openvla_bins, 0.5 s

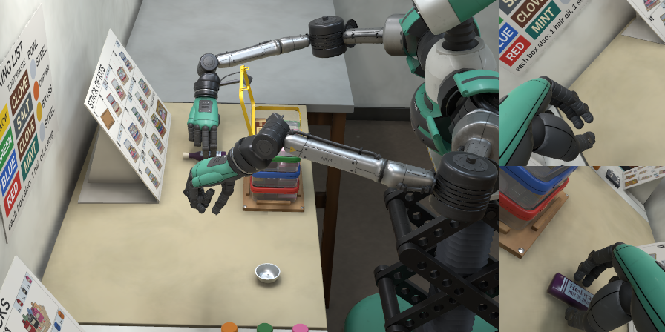R -99 -36 2021, -2 91 42, -3 42 -91, 36, tips 15 22 124, 24 72 125, 7 72 126, -10 40 66, -22 39 60. L -76 76 1506, -10 81 57, 94 26 -20, 10, tips 15 -34 125, 24 -59 126, 6 -59 125, -9 -40 66, -21 -39 60. Base. Camera 1075, 1 -84 -54

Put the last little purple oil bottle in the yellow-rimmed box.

128 130 129 128 128 128 26 130 145 122 127 120 126 127 120 125 128 128 125 129 128 126 128 128 128 128 128 128 26 128 128 128 128 128 128 128 128 128 128 128 128 128 128 128 128 128 128
